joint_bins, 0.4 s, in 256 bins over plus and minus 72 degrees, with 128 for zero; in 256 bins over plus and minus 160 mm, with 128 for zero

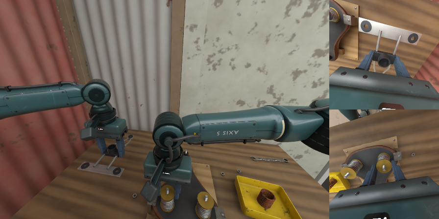R joints 105 8 -93 108 -77 85 -81, 324 46 126, 1 0 -100, 0 100 0, 41. L joints 124 59 -108 118 110 -92 57, 384 245 182, 1 0 -100, -1 100 0, 56. Torso joints 324. Base. Camera 120 17 468, 90 17 -40, 18 -98 0

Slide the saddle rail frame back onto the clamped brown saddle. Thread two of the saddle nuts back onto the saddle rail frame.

128 128 128 128 128 128 128 129 128 128 128 128 128 128 128 106 128 128 128 128
